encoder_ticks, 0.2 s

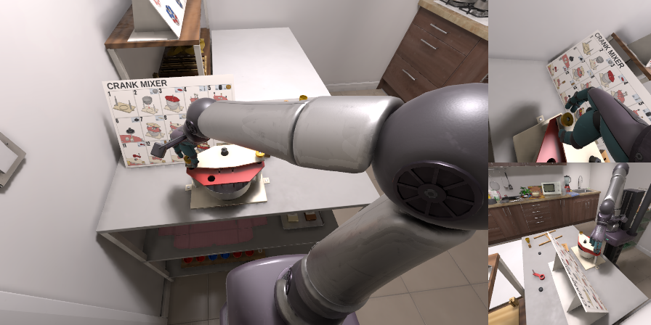R joints 23 6 58 113 -7 27 1, 425 261 158, 0 0 -100, 80 61 0, 42, tips 15 18 124, 24 75 126, 7 76 125, -10 41 66, -22 39 60. Torso joints 615. Base. Camera 16 146 634, 62 -7 -78, -11 -99 0
2307,2119,2712,3328,1972,2360,2064,42,15,18,124,24,75,126,7,76,125,-10,41,66,-22,39,60,615,0,0,2048

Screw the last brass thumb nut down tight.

2377,2141,2770,3323,2053,2362,1908,42,15,18,124,24,76,125,7,76,125,-10,41,66,-21,39,60,615,0,0,2048
